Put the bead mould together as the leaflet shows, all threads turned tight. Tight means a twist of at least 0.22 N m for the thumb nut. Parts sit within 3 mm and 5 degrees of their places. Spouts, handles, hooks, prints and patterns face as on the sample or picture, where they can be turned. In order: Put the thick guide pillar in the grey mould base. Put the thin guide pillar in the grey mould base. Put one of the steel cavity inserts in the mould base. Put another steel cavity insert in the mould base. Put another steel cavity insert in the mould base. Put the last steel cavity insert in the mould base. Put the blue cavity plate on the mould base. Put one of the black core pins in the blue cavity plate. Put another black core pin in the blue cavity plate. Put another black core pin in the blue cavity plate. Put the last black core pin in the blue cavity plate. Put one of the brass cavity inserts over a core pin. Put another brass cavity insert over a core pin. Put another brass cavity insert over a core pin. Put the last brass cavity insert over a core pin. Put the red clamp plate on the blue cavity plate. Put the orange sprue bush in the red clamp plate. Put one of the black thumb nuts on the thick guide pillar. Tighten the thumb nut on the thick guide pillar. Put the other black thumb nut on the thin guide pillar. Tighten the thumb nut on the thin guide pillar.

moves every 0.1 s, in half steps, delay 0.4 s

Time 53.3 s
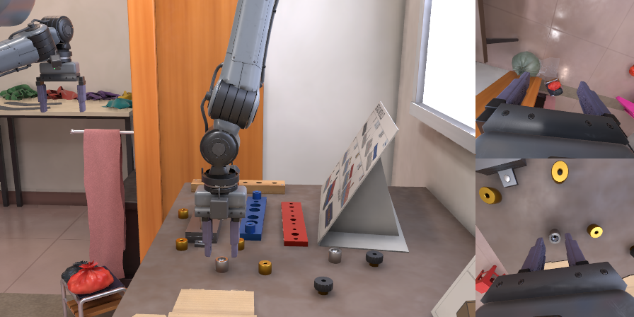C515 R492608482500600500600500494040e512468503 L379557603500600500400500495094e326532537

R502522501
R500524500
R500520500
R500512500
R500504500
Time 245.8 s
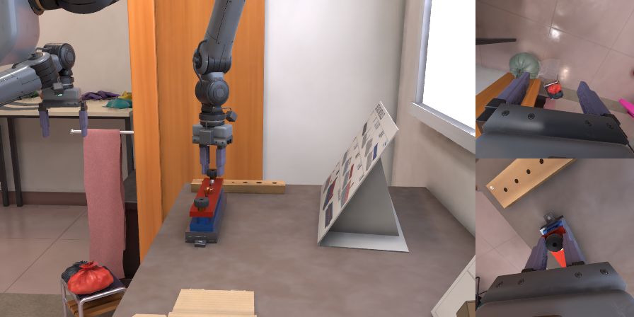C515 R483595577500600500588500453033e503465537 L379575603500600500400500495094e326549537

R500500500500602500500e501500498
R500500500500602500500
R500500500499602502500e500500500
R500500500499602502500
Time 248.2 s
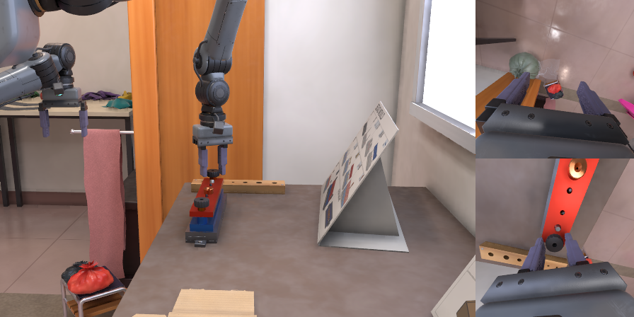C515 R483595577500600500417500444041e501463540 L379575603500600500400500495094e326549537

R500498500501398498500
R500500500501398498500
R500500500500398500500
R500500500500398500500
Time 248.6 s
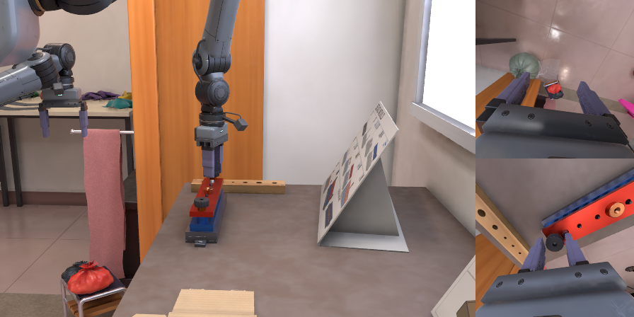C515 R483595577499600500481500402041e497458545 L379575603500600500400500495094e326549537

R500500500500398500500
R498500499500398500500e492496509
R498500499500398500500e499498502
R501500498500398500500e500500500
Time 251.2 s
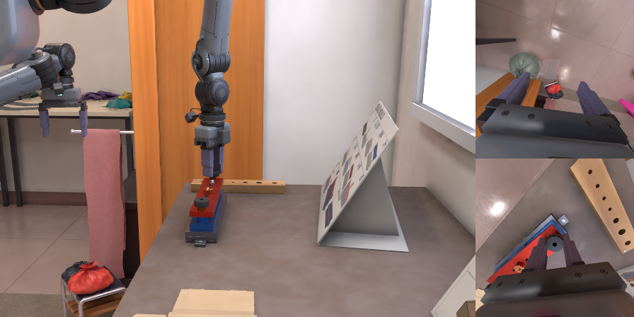C515 R483595577500600500564500576033e494456549 L379575603500600500400500495094e326549537

R500500500500608500500
R500500500500608500500
R500500500500606500500
R500500500500608500500
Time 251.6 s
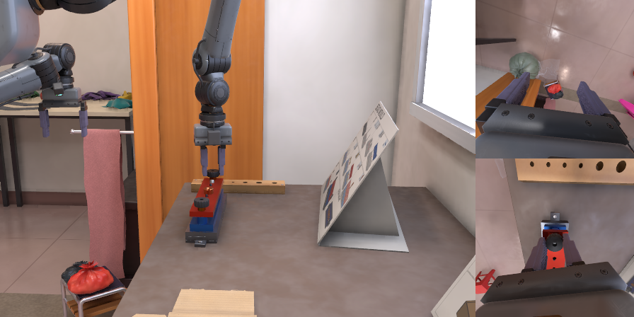C515 R483595577500600500600500504033e500461541 L379575603500600500400500495094e326549537

R500500500500608500500
R500500500500608500500
R500500500499608502500e502502497
R500500500499608502500
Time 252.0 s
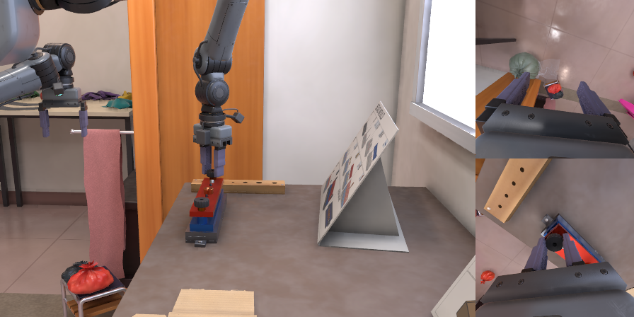C515 R483595577500600500571500430033e504467535 L379575603500600500400500495094e326549537

R500500500500608500500e498498503
R500500500500608500500
R500500500499608502500e498498503
R500500500499608502500
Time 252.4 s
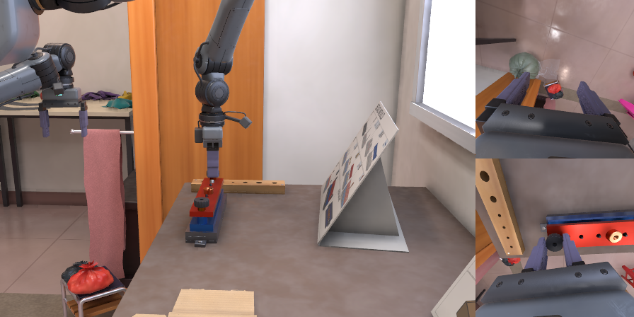C515 R483595577500600500496500400033e506470532 L379575603500600500400500495094e326549537

R500500500497608501500e501502498
R500500500499608502500e499500502
R500500500500608500500e499496502
R500500500499600502500e499498502
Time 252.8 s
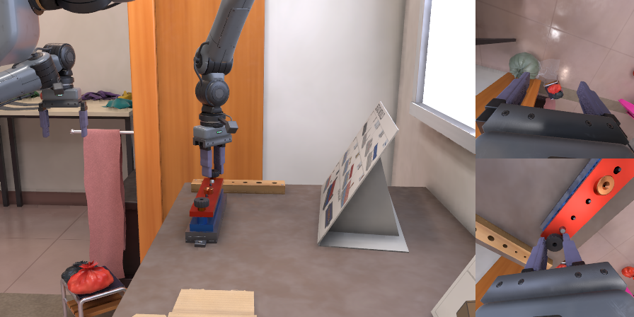C515 R483595577500600501423500436033e506470532 L379575603500600500400500495094e326549537

R500500500499564502500
R500500500501464498500e500500500
hold
hold
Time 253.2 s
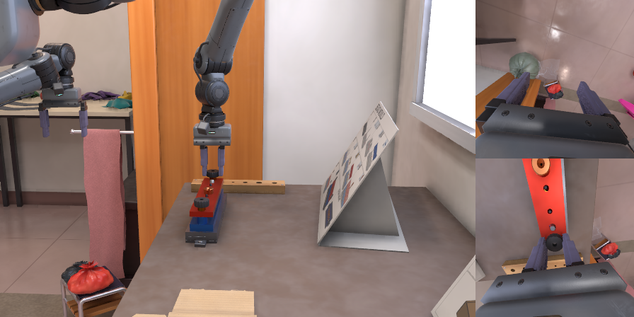C515 R483595577500600500401500512032e506470533 L379575603500600500400500495094e326549537

hold
hold
R500500500500520500500
R500500500500538500500
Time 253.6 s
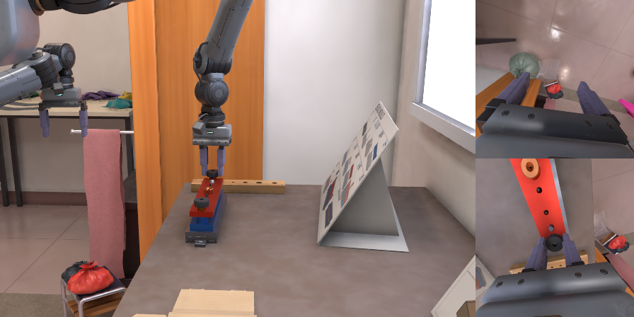C515 R483595577500600501401500514032e506470533 L379575603500600500400500495094e326549537

R500500500499542502500
R500500500499536502500
R500500500500522500500
hold
R500500500
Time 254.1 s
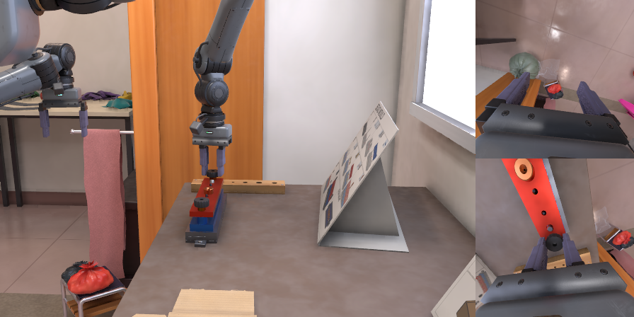C515 R483595577500600500404500530033e506471532 L379575603500600500400500495094e326549537

hold
R500500500500506500500
R500500500500522500500
R500500500500538500500
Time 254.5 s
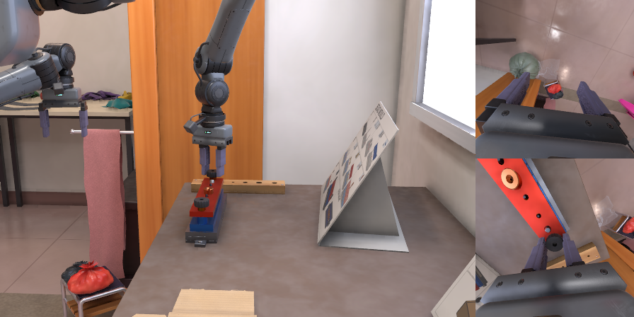C515 R483595577500600500409500541033e506471532 L379575603500600500400500495094e326549537

R500500500500540500500
R500500500500532500500
R500500500500520500500
hold
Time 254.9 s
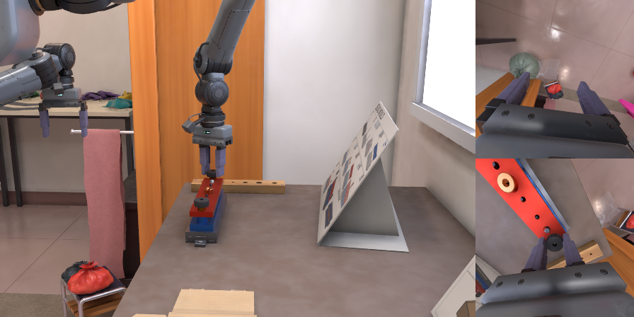C515 R483595577500600500414500551033e506471531 L379575603500600500400500495094e326549537

hold
R500500500500500500510
R500500500500500500509
hold
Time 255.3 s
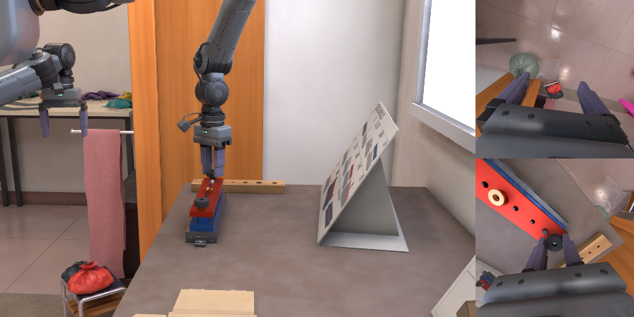C515 R483595577500600500426500567032e507472531 L379575603500600500400500495094e326549537

hold
hold
hold
R500500500500492500500
R500500500500456500500
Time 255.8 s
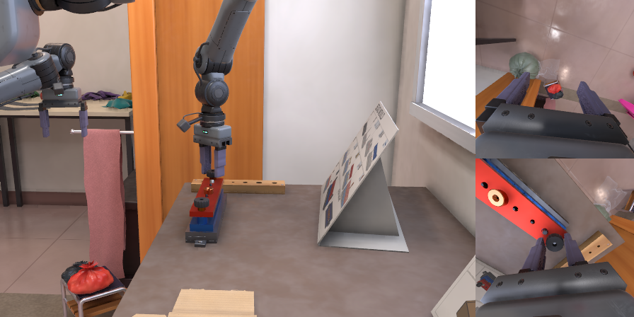C515 R483595577500600500426500567041e507472531 L379575603500600500400500495094e326549537

R500500500500420500500
R500500500500404500500
R500500500500400500500
R500500500500400500500
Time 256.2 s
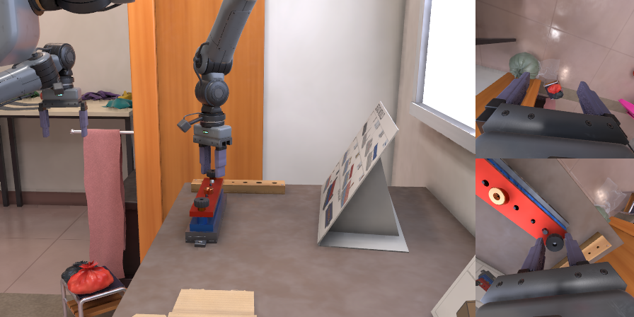C515 R483595577500600500417500555041e507472531 L379575603500600500400500495094e326549537

R500500500500400500500
R500500500500400500500
R500500500500400500500
R499498502500400500500
